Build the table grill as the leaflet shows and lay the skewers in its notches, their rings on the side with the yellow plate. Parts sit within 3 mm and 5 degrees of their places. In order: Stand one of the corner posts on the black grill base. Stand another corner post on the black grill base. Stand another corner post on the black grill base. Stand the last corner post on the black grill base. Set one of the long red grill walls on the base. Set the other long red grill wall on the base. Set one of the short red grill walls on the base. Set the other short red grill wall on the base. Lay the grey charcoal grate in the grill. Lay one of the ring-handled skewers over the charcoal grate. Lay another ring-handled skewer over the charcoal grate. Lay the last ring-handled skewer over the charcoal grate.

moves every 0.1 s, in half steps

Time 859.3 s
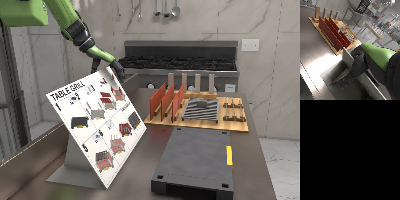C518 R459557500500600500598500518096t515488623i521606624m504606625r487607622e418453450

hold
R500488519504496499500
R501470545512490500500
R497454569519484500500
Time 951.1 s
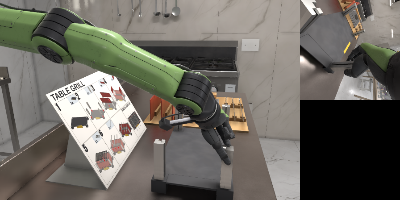C518 R548582395547587486524503597026t516524624i524565625m506564626r490543556e458509387

Rt500493500i500509500m500510500r500499502
Rt499493500r500499505
Rt499497500r500499505
Rt499501500r500499506
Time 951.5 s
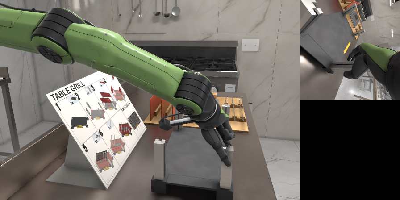C518 R548582395547587486524503597041t516518624i524573625m506574626r490541561e458509387

Rr500499505
hold
Rr500499502
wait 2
R500496500
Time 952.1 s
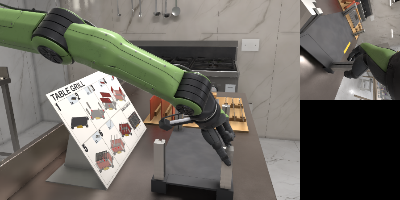C518 R548582395547587486524503597039t515519624i524573625m506574626r490540566e458509387

R500484500e499486498
R500468500e499470498
R498454501e500458500
R497444499e501452502
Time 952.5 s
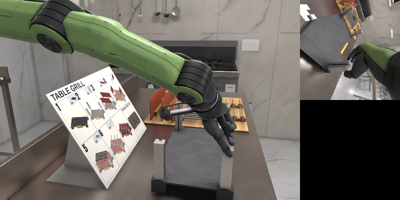C518 R548574395547587486524503597039t515519624i524573625m506574626r490540566e458503387

R498446501i500501500e501452502
R498452501e500454500
R497454502e500456500
R497452499e500456500
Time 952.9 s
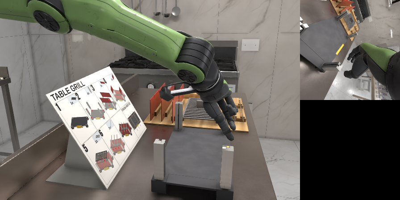C518 R548564395546588486524503597039t515519624i524574625m506574626r490540566e458493387

R498456501e499456498
R498468501e498462497
R498484501e497478495
hold
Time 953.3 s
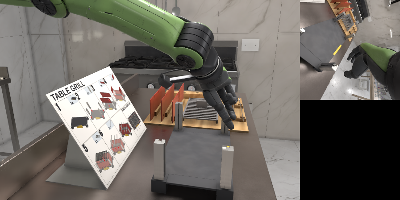C518 R548558395547587486524503597039t515519624i524574625m506574626r490540566e458485387

R500500500
hold
hold
R500498500
B500500509
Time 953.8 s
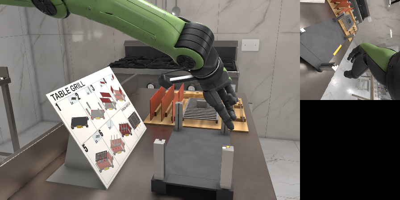C518 R548558395547587486524503597039t515519624i524574625m506574626r490540566e458486387

B500500525
R501500504 B500500544
R501500509 B500500557
B500500563
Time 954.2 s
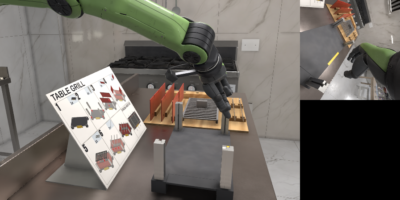C518 R551559418548587491514502599039t515519624i524574625m506574626r490540566e462486400

B500500561
B500500551
B500500535
R499498496 B501500515
